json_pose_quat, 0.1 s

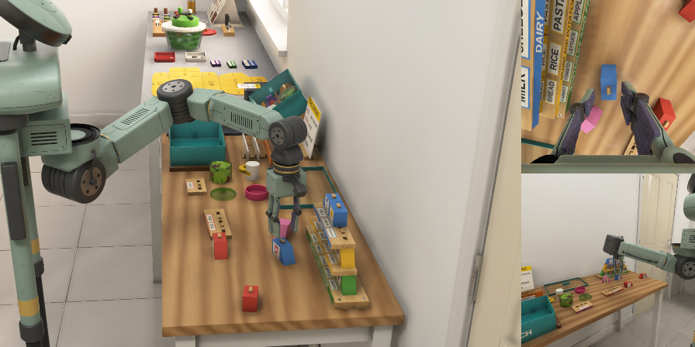R 717 -84 88, 1 -1 -100, -99 -17 0, 43. Base. Camera 218 -1609 926, 25 88 -40, 96 -26 3
{"arm": {"position": [0.717, -0.084, 0.088], "rotation": [0.000, 0.765, -0.644, 0.004], "gripper": 0.043}, "base": [0.000, 0.000, 0.000]}

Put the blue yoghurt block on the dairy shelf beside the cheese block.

{"arm": {"position": [0.716, -0.084, 0.085], "rotation": [0.001, 0.764, -0.645, 0.004]}}
